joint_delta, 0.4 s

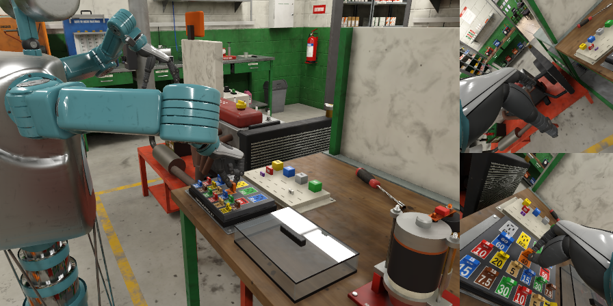R joints 104 52 -115 127 -145 69 -85, 492 -210 64, 9 -1 -100, 99 -7 9, 0, tips 15 40 124, 17 57 125, 7 45 63. L joints 98 47 -56 128 73 -109 71, 442 187 288, 0 0 -100, -100 0 0, 96, tips 15 12 123, 21 -106 124, 4 -106 125. Torso joints 286. Base. Camera 72 -958 480, 45 82 -36, 87 -49 -2

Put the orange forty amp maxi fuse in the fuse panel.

R477500492491472490510500t505530484i506468482m500500500 L500499499498499500499500 B500500500
